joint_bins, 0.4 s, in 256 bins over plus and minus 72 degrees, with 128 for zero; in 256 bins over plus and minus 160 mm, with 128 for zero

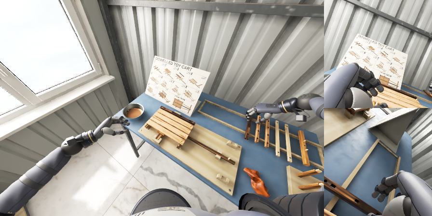R joints 90 82 -114 60 142 -63 -88, 456 -595 63, 0 0 -100, 67 74 0, 28, tips 15 25 125, 24 68 126, 7 68 126, -10 41 66, -22 39 59. L joints 2 54 -23 113 141 -29 -32, 441 130 134, -7 -95 -32, -90 19 -38, 20, tips 15 -29 124, 21 -64 126, 4 -64 125, -12 -65 122, -28 -67 110. Torso joints 667. Base. Camera 130 -10 579, 68 -8 -73, -11 -99 0

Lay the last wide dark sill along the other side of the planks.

121 125 128 125 134 131 122 75 128 128 128 128 128 128 128 128 128 128 128 128 128 128 128 128 128 128 128 128 128 128 53 128 128 128 128 128 128 128 128 128 128 128 128 128 128 128 128 128 128 128
